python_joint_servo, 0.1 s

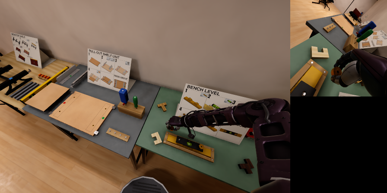R joints 79 32 -140 81 14 10 57, 455 -114 909, 2 1 -100, 29 96 1, 19, tips 12 24 104, 20 54 105, 4 56 105, -8 34 48, -18 34 44. Torso joints 869. Base. Camera 128 8 1586, 64 8 -77, 13 -99 0
arm.servo_j([1.378, 0.563, -2.450, 1.420, 0.244, 0.179, 1.000])
arm.gripper.move(0.019)
arm.move_thumb(0.012, 0.024, 0.104)
arm.move_index(0.020, 0.054, 0.105)
arm.move_middle(0.004, 0.056, 0.105)
arm.move_ring(-0.008, 0.034, 0.048)
arm.move_little(-0.018, 0.034, 0.044)
torso.move(0.869)
base.move(0.000, 0.000, 0.000)

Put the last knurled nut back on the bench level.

arm.servo_j([1.390, 0.601, -2.491, 1.350, -0.163, 0.535, 0.988])
arm.gripper.move(0.004)
arm.move_thumb(0.014, 0.045, 0.097)
arm.move_index(0.019, 0.045, 0.102)
arm.move_middle(0.004, 0.045, 0.101)
arm.move_ring(-0.008, 0.035, 0.047)
arm.move_little(-0.018, 0.035, 0.043)
torso.move(0.870)
